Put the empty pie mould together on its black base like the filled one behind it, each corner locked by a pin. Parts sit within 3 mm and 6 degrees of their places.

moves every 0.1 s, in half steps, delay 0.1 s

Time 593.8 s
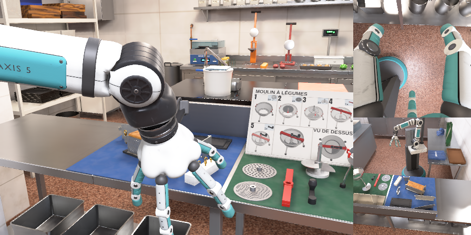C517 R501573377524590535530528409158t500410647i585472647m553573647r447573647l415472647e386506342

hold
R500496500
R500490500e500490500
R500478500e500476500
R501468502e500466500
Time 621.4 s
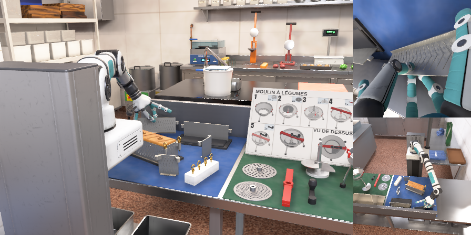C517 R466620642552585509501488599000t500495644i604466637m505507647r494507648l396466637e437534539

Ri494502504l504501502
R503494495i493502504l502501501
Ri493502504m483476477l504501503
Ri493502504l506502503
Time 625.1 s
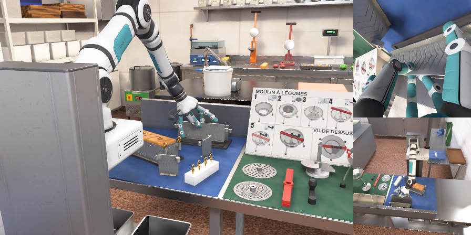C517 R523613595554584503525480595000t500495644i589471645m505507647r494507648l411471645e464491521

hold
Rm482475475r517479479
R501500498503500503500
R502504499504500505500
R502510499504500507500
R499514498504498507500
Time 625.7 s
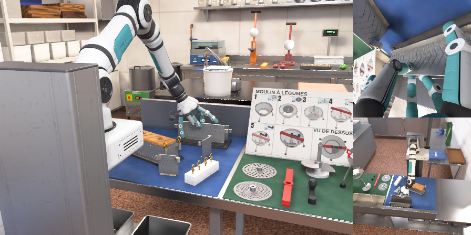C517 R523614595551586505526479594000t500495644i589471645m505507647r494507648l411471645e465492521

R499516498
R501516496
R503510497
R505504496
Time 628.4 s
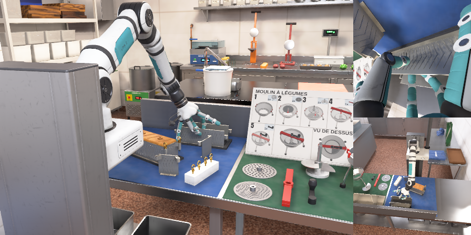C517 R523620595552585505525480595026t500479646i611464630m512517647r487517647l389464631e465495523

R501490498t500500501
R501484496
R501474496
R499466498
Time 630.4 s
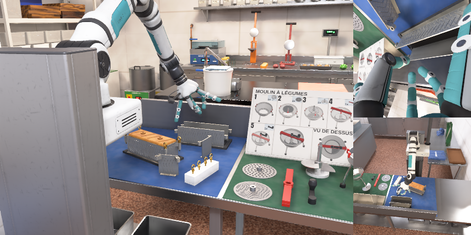C517 R523592595552585505525480595026t500479647i613464629m512517647r487517647l387463629e464471519

R501458498e501462502
R501460496e501462502
R501460498e501462502
R501464498e501464504
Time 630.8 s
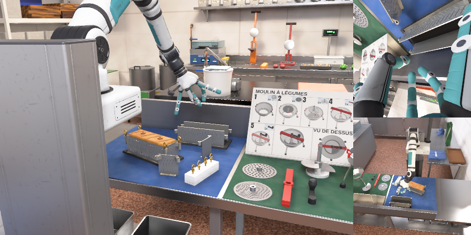C517 R523583595552585505524480595026t500479647i613464629m512517647r487517647l387463629e464462519

R501474498e502474506
hold
hold
hold
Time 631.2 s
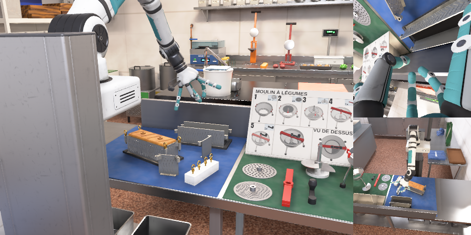C517 R523581595552585505525480595026t500479647i613464629m512517647r487517647l387463629e465459520

hold
hold
R501504487499496502500
R499512475495488506500
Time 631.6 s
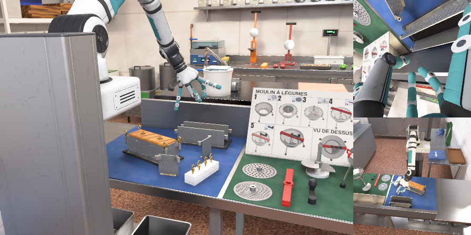C517 R523581594552585505524480595026t500479647i613464629m512517647r487517647l387463629e465459520

R500522463492474509500
R497532455491460513500
R497540447492448515500
R498540444494442514500
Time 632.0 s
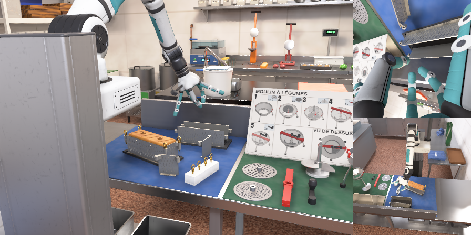C517 R522588586542590512498487599026t500479647i613464629m513517647r488517647l387463629e468455516

R500540442497440511500
R503534445500440508500
R507530446503442503500
R510526449508446500500
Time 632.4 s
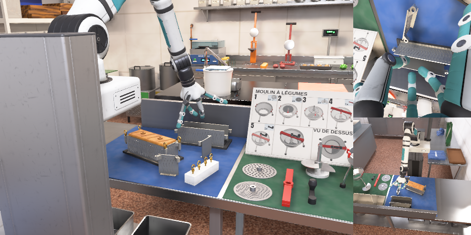C517 R522596575528592527457487589026t500479647i613464629m513517647r488517647l387463629e475453510

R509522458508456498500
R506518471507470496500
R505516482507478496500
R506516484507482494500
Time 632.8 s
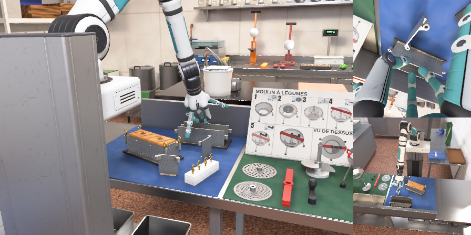C517 R524600569522590539435484574026t500479647i613464629m513517647r487517647l387463629e482454507

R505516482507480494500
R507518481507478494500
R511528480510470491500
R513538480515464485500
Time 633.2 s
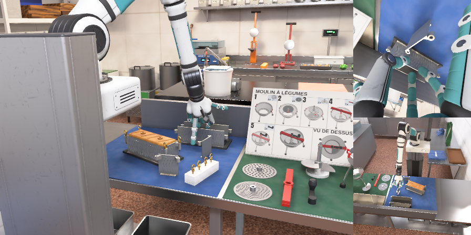C517 R526605566519586547422484561026t500479647i613464629m513517647r487517647l387463629e487457505

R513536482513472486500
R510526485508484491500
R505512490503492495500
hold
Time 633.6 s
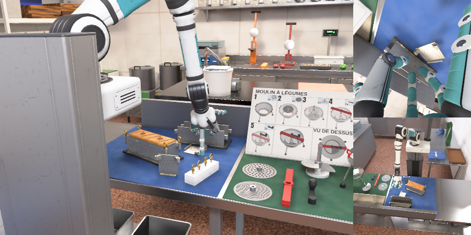C517 R528611564517582555413487548026t500479647i613464629m513517647r487517647l387463629e493463505

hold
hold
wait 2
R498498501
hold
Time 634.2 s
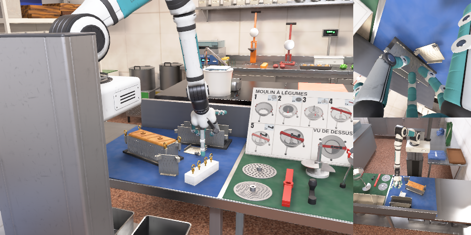C517 R528611564518582555413487548026t500479647i613464629m513517647r487517647l387463629e493463505

hold
hold
R506500500497502497500
R513500502490502495500
R518504503477504492500
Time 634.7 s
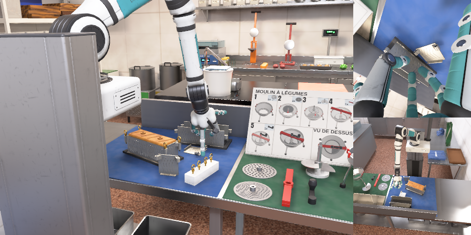C517 R529611564519583553413489549026t500479647i613464629m513517647r487517647l387463629e492463506

R519506501467506493500
R508506500464506498500
R498502499465504502500
R491502498468502505500
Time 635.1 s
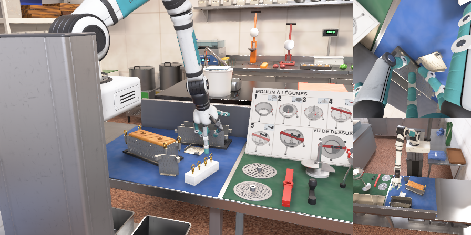C517 R532613564523592532415503552026t500479647i613464629m513517647r487517647l387463629e488464510

R482500501468502511500
R462496507468500520500
R449496511470498525500
R444516508477498528500
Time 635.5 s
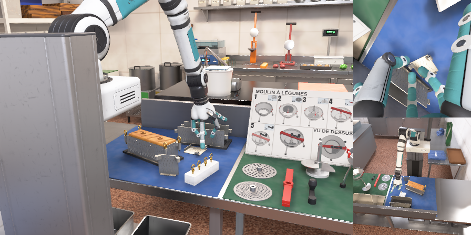C517 R526613564514599510415507552026t500479647i613464629m513517647r487517647l387463629e485466514

R453536503484498523500
R473538500494498514500
R491528496499500504500
hold
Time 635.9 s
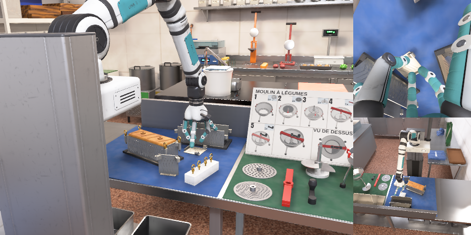C517 R517620565500600500413500550026t500479647i613464629m513517647r487517647l387463629e485473518

R501502498
hold
R499500498
R499500498
